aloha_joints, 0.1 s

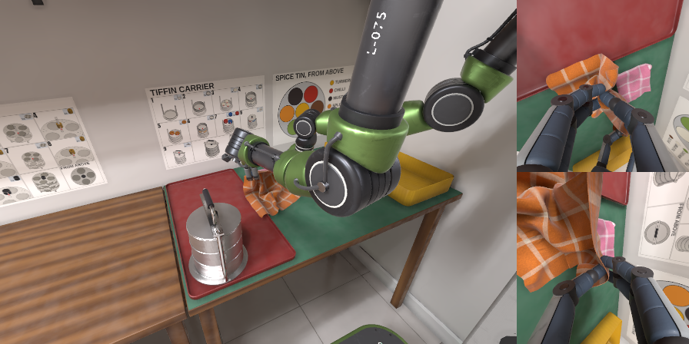R joints -33 18 63 -5 -73 27, 607 58 120, 75 9 -66, 65 11 75, 0, tips 0 -2 145, 12 4 147, -12 5 148. L joints 9 -1 85 53 -40 124, 577 202 132, 31 -24 -92, 87 -33 37, 0, tips 0 4 146, 12 -5 146, -12 -4 148. Torso joints 797. Base. Camera -114 466 570, 80 -33 -50, -40 -92 -4
[0.154, -0.014, 1.487, 0.919, -0.700, 2.156, 0.00, 0.000, 0.004, 0.146, 0.012, -0.005, 0.146, -0.012, -0.004, 0.148, -0.583, 0.316, 1.091, -0.089, -1.279, 0.465, 0.00, 0.000, -0.002, 0.145, 0.012, 0.004, 0.147, -0.012, 0.005, 0.148, 0.797, 0.000, 0.000, 0.000]

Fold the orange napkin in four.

[0.169, 0.053, 1.433, 0.911, -0.700, 2.238, 0.00, 0.000, -0.019, 0.132, 0.012, 0.012, 0.138, -0.012, 0.015, 0.137, -0.553, 0.357, 1.040, -0.067, -1.212, 0.454, 0.00, 0.000, 0.020, 0.132, 0.012, -0.012, 0.138, -0.012, -0.015, 0.137, 0.797, 0.000, 0.000, 0.000]
